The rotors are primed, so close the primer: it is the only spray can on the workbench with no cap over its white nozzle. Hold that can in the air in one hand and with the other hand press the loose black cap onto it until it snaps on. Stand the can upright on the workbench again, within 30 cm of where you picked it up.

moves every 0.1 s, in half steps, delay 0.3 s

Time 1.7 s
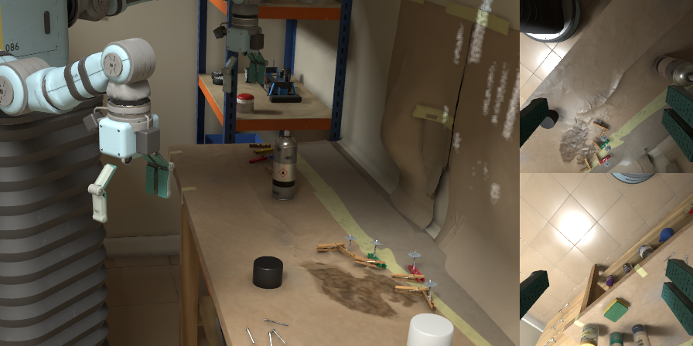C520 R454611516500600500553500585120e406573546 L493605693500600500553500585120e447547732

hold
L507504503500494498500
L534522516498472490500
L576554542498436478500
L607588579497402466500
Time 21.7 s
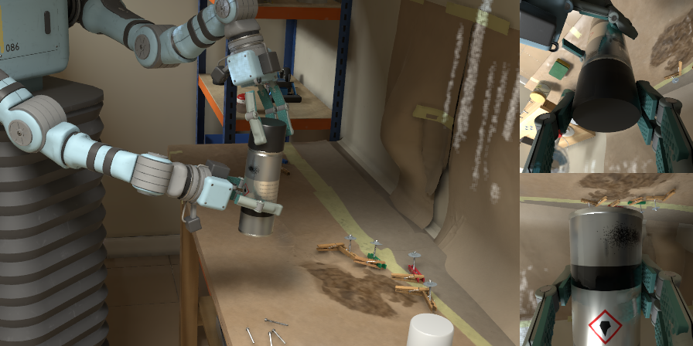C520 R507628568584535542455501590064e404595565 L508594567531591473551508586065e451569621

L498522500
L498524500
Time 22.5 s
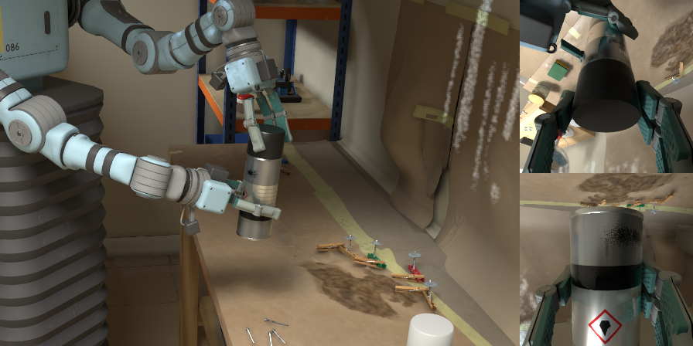C520 R507630568584535542455500590064e404595565 L508597567532591473551508586065e450572621

L500488502
L498488502
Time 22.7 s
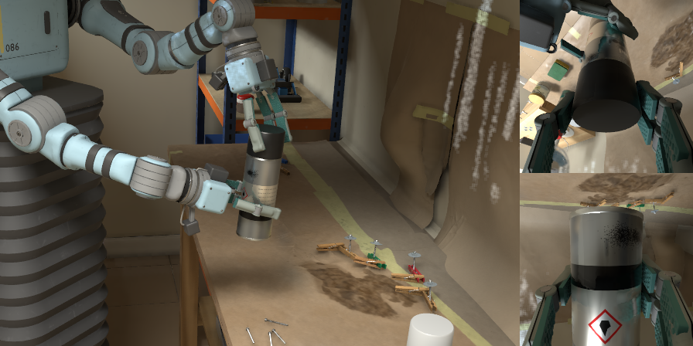C520 R507630568584535542455500589064e404595565 L508597567532591473551508586065e450571621

L498492500
L498494500
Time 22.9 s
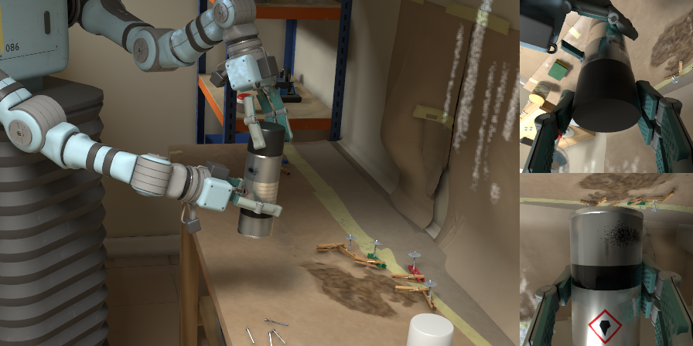C520 R507628568584535542455501589064e404595565 L508596567531591473551508586065e451570621

hold
hold
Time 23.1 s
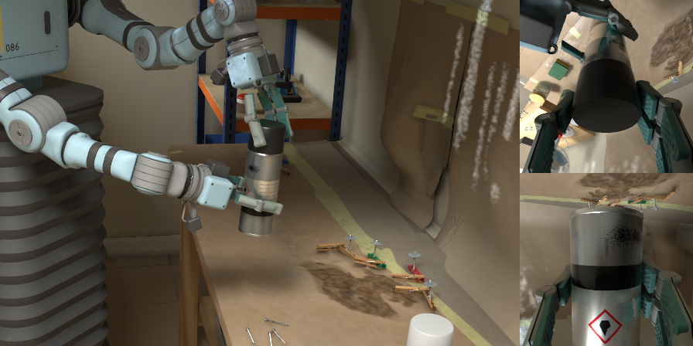C520 R507628568584534542455501589064e404595565 L508595567531591473551508586065e451569621

L498498502500500500515
L498504502
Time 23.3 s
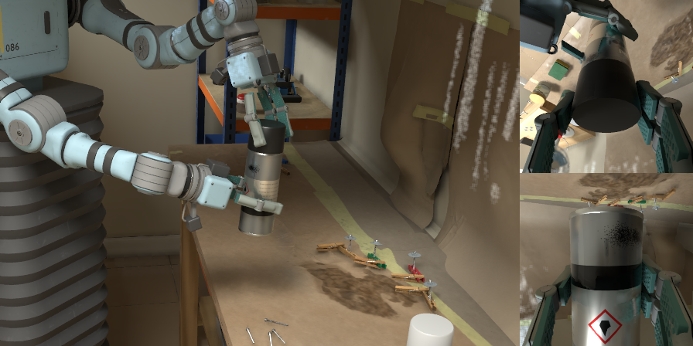C520 R507627568584534542455501589064e404595565 L508595567531591473551508586065e451569621

L496522501503500504500
L496542499503500505500
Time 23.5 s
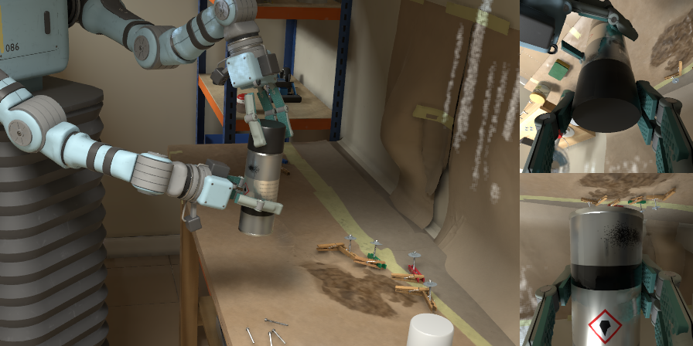C520 R507627568584534542455501589064e404595565 L508595567531591473551508586065e451569621

L493548497504500507500
L495546497503500505500
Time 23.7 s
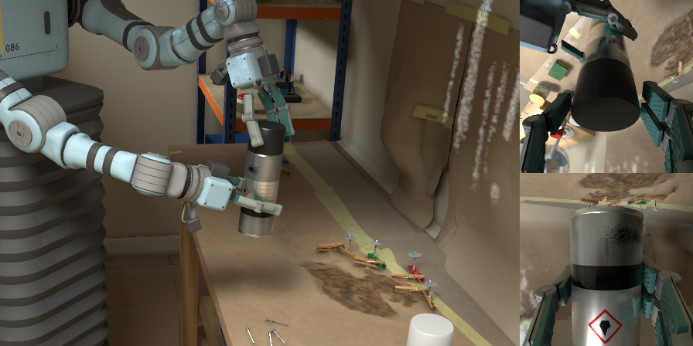C520 R507628568584535542455501590064e404595565 L508596567531591473551508585080e451569621

L496536499503500505500
L496524501
